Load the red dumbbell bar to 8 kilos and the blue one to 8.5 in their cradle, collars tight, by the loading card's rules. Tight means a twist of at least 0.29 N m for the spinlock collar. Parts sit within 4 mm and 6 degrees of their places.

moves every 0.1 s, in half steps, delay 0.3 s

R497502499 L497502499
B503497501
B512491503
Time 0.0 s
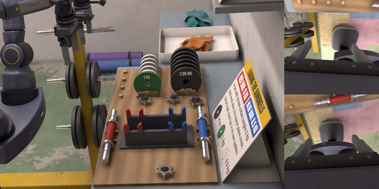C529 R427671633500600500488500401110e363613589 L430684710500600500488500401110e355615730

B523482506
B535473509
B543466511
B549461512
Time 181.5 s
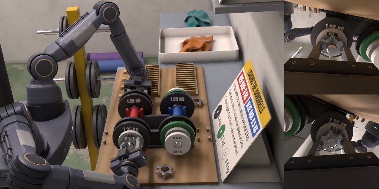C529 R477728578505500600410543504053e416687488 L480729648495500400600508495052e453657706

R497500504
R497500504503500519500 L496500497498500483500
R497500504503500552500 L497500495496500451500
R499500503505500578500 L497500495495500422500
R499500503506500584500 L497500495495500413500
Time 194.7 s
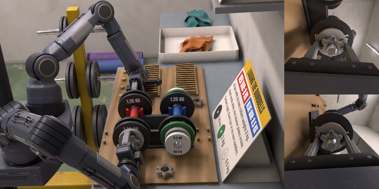C529 R477729580506500600472404501067e430668501 L480729647495500400494400500067e447662718

R498502501493500390500e472532474 L498502501505500611500
R500502500493500390500 L498500501505500611500
R499500498496500391500 L497502499504500609500
R497500499495500389500 L497502499505500611500
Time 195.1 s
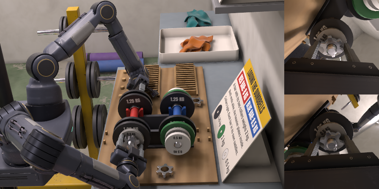C529 R477729580505500600418442504067e426673496 L480729647495500400557418497067e450660713

R497502499495500389500 L498502501505500611500
R498502501495500389500e467546478 L498500501505500611500
R498502501495500389500 L498502501505500611500
R498502501494500392500 L497502499506500608500e513490467
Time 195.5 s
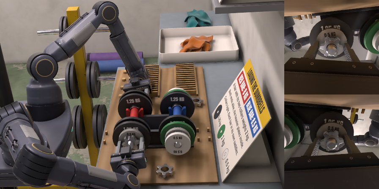C529 R477729580505500600404526505067e420681491 L480729646495500400599491495067e452658708

R498502501494500387500 L498502501506500613500
R498500501495500389500 L499500498505500611500
R498500501496500391500 L498500501504500609500
R498500501495500413500 L498502501505500587500
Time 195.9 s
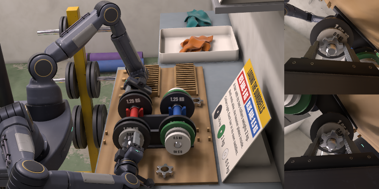C529 R477729580505500600451587502067e414692487 L480729647495500400576565496067e455657703

R499502498498502454500 L498502501502500546500
R498502501
hold
R498502501498500501477 L498502501499500498477
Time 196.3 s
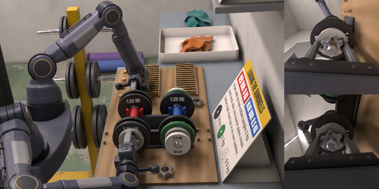C529 R477729580505500600516599499067e409703486 L480729647495500400519598499067e457656699

hold
hold
hold
R498500501
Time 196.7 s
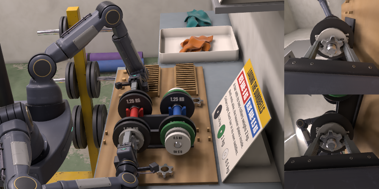C529 R477729580506500600518598499067e409704486 L480729646495500400517598499067e457656698

hold
hold
hold
R498502501502500523500e504488500 L498502501499500476500
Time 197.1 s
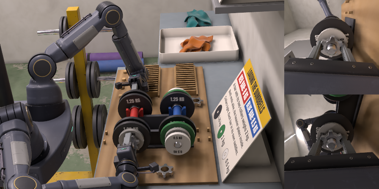C529 R477729580505500600518598499052e409703486 L480729646495500400518598499052e457657698

R498502501505500564500 L498502501497500435500
R499502503505500598500 L497502499495500404500
R499502503506500608500e526442507 L497502499495500394500
R499502503507500610500 L497502499495500389500
R499502503508500612500 L497502499494500387500e488496517
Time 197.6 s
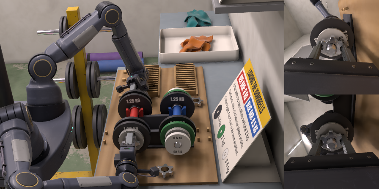C529 R477729580505500600498600500052e410700486 L480729646495500400537593498052e457657700

R499502503507500610500 L498502501495500389500
R499502503507500610500 L497502499495500389500
R499502503507500610500 L497502499495500389500
R499502503505500611500 L497502499495500389500
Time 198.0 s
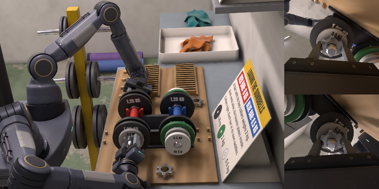C529 R477729580505500600422562504052e416689488 L480729646495500400595532495052e455657704

R499502503505500611500e524458522 L497502499493500390500
R499502503506500613500 L497502499494500387500
R499502503505500611500 L497502499495500389500
R499502503506500608500 L497502499493500390500
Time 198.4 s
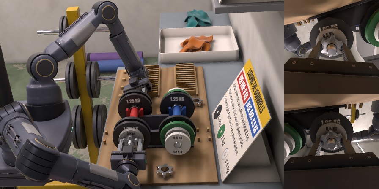C529 R477729580505500600401489505052e422679493 L480729646495500400589455495052e452658709

R499502503506500608500 L497502499493500390500e487504520
R499502503506500613500 L497502499494500387500
R499502503505500587515 L498502501495500413515
R498502501502500546500 L498502501498502454500
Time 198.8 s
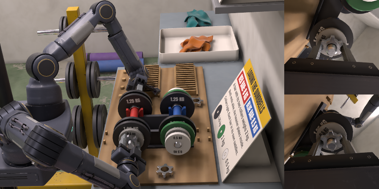C529 R477729580505500600438422503052e427672498 L480729646495500400531405498052e449660715

hold
L498502501499500498500
R498500501
hold
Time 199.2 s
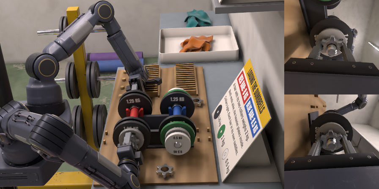C529 R477729580505500600483402501061e431667502 L480729646495500400483402501053e447661718

R498500501499500476500 L499500498501502524500
R498502501497500435500e482514482 L499500498503500565500
R497502499495500404500 L498500501505500598500
R497502499494500392500 L498500501506500608500
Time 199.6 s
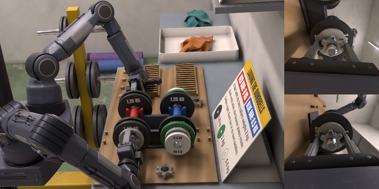C529 R477729580505500600483402501067e431667502 L480729646495500400482402501067e447662718

R498502501495500389500 L498502501504500609500
R498502501495500389500e471532472 L497502499504500609500
R497502499494500387500 L497502499506500613500
R497500499495502389500 L497502499507500610500
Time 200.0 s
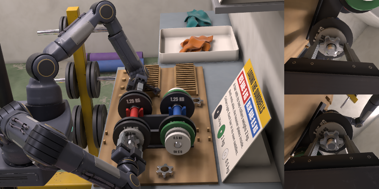C529 R477729580505500600425434504067e428671498 L480729646495500400548412497067e449660714

R498502501495500389500 L498502501506500613500
R498502501495500389500e472544478 L498502501505500611500
R500502500494500387500 L500502500505500611500
R499502498495500389500 L498502501505500611500
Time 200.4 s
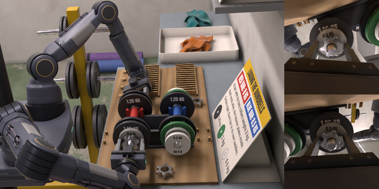C529 R477729580505500600400507505067e422679492 L480729646495500400596472495067e452658709

R498500501494500392500 L498500501504500609500e511490468
R498500501494500392500 L498500501506500608500
R498502501496500391500e467558487 L499502498506500608500
R497502499495500389500 L498502501505500611500
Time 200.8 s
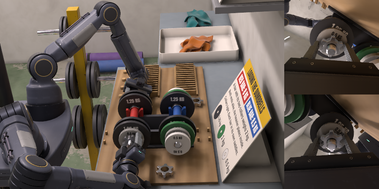C529 R477729580505500600435576503067e416689488 L480729646495500400587549495067e454657704

R498502501495500413500 L498502501505500587500
R498500501498500454500 L498502501502500546500
hold
hold
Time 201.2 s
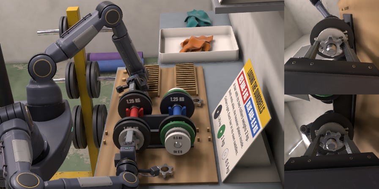C529 R477729580505500600506600500067e410701486 L480729646495500400529596498067e457656699

R498502501500500500477 L498500501500500500477
hold
hold
hold
hold
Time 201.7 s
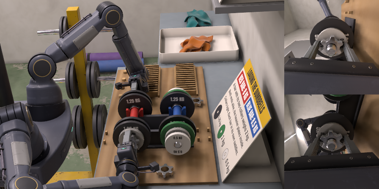C529 R477729580505500600518598500067e409704486 L480729646495500400517598499067e457656698

hold
R498502501501500524500 L498502501499500476500
R498502501503500565500 L498502501497500435500
R498502501505500598500 L497502499495500402500
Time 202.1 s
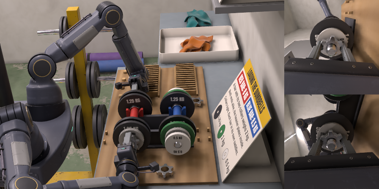C529 R477729580505499600518598500052e409704486 L480729646495500400517599499052e457656698

R499502503505500611500e526436507 L497502499495500389500
R499502503505500611500 L497502499495500389500
R499502503505500611500 L498502501494500387500
R499502503505500611500 L497502499493500390500e489498519
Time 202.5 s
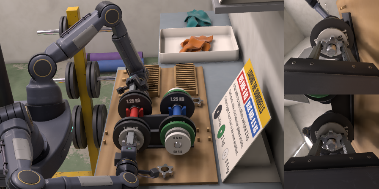C529 R477729580505500600479598502052e412697486 L480729646495500400553585497052e456656700

R499502503506500613500 L497502499494500387500
R498502501507500610500e528450522 L497502499493500390500
R498502501505500611500 L497502499492500388500
R499502503506498613500e528456524 L497502499494500387500
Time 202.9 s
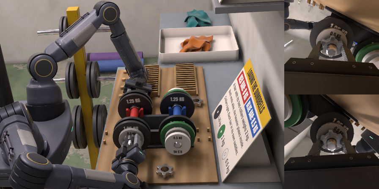C529 R477729581505500600416554505052e418686489 L480729645495500400597522495052e454657705

R499502503506498608500 L497502499493500390500
R499502503505498611500 L497502499494502387500
R498502501507498610500 L497502499495502389490
R498502501507498610500e525468528 L497502499493502390500
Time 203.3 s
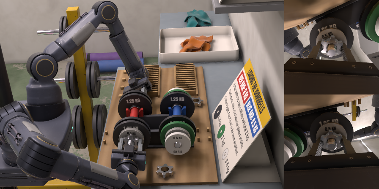C529 R477729581506500600402479505052e424677494 L480729645495500400585447496052e452658710

R498502501507498610500 L497502499495502389500
R498502501505500587500 L498502501494500411500e489502514
R498502501504500545500 L498502501498500454500
hold
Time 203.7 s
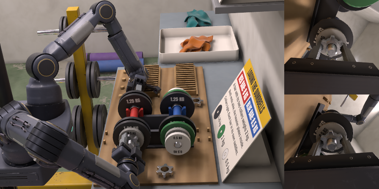C529 R477729581506500600446416503052e429669500 L480729645495500400522403499052e448660716

hold
hold
hold
R498502501502500499515 L498502501500500500515
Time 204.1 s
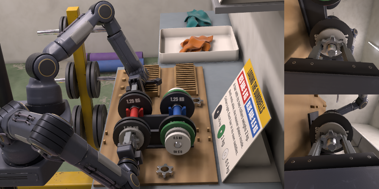C529 R477729581505500600483402501052e432667502 L480729645495500400483402501052e447661718

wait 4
R498500501
R498500501499500476500 L497500499500500522500
R498500501497500435500e482512482 L497500499503500565500
R497502499495500402500 L499500498505502598500
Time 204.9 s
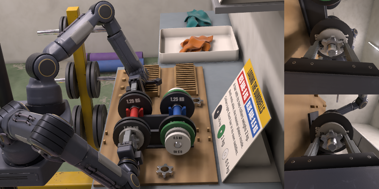C529 R477729581506500600483402501067e432667502 L480729645495500400483402501067e447661718

R497502499495500389500 L500500500507502610500
R497502499494500387500 L500502500505500611500
R498500501494500387500e472530474 L498502501505500611500
R498500501494500392500 L497502499504500609500
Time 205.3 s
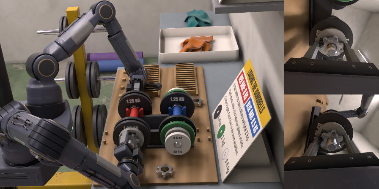C529 R477729581505500600447415502067e429670499 L480729645495500400520402499067e449660715

R497502499495500389500 L497502499505500611500
R497502499495500389500 L497502499505500611500
R500502500496500391500e468542476 L498502501507500610500
R500500500495500389500 L498502501507500610500
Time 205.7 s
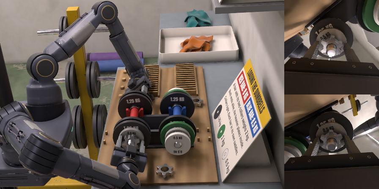C529 R477729581505500600405469505067e424677494 L480729645494500400578437496067e452659710

R498502501494500387500 L498502501506500613500
R498502501495500389500 L498500501505500611500
R498502501494500392500 L498500501506500608500e510490471
R497502499496502391500 L498502501507500610500
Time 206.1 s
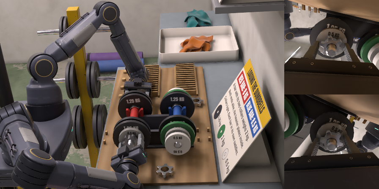C529 R477729581505500600415553504067e418686489 L480729645495500400598521495067e454657705

R497500499495500389500e469562491 L497502499506500613500
R498502501495500413500 L499502498505498587500
R500500500497500453500 L498502501502500546500
L498502501499500512500
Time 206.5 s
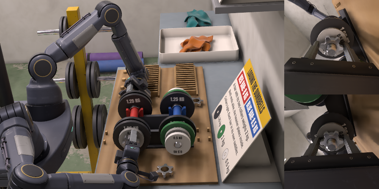C529 R477729581505500600478598501067e412697487 L480729645494500400554584497067e456656700

hold
R499502503500500500477 L498502501500500500477
hold
R498502501
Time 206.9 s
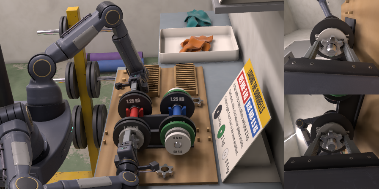C529 R477729581505500600518598499067e409704486 L480729645495500400517598499067e457656697

hold
hold
hold
hold
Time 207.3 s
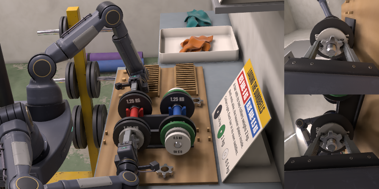C529 R477729581505500600518598499067e410704486 L480729645495500400517599499067e458656697

hold
R498502501501500524500 L498502501499500476500
R498502501503500565500 L498502501497500435500
R499502503505500598500 L498502501495500402500
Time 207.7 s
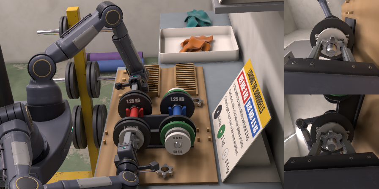C529 R477729581505500600518598499052e410704486 L480729645495500400517599499052e457656697

R499502503504500609500 L498502501494500392500e489496519
R499502503505500611500 L498502501495500389500
R499502503506500613500 L498502501494500387500
R499502503506500613500e528442517 L497502499493500385500
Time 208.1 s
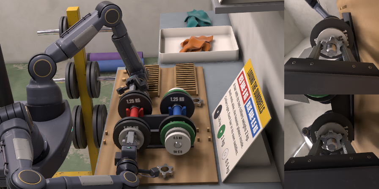C529 R477729581505500600489599501052e412697487 L480729645494500400545589498052e456656700

R499502503505500611500 L497502499494500387500
R499502503504500609500 L497502499493500390500
R499502503505500611500e528450524 L497502499492500388500
R499502503506500613500 L498502501494500387500
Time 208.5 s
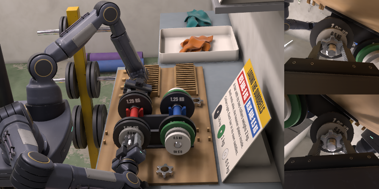C529 R477729581505500600416554505052e418686490 L480729645495500400598522495052e454657705

R499502503505500611500 L498502501493500390500
R499502503505500611500e524462526 L498502501493502390500e488504521
R499502503506500608500 L497502499493502390500
R498502501506500613500 L497502499494502387500
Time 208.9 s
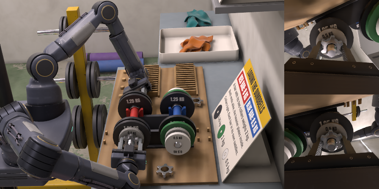C529 R477729582505500600402479505052e424676494 L480729645495500400584447496052e451658710

R499502503506500613500 L497502499494502387500
R499502503505500587515 L498502501495502413515
R498502501502500546500 L498502501497502453500
R498502501502500513500
